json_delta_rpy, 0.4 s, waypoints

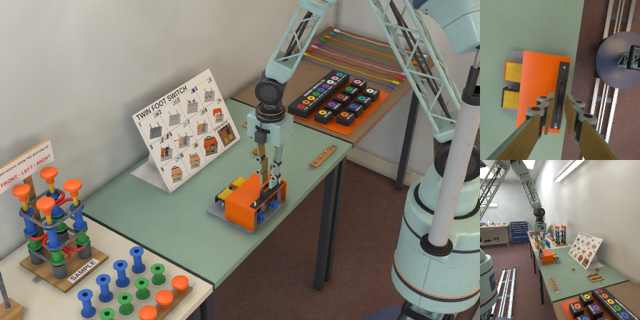R 540 210 161, -1 0 -100, -100 0 1, 22. Base. Camera -326 1623 1443, 46 -66 -59, -82 -57 1

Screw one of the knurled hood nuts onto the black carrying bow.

{"arm": {"position": {"x": 40.3, "y": -48.4, "z": 23.4}, "rotation": {"roll": 0.1, "pitch": -0.1, "yaw": 7.6}, "grip": 0.25}, "base": {"forward": 0.0, "left": 0.1, "turn_left": 0.0}}
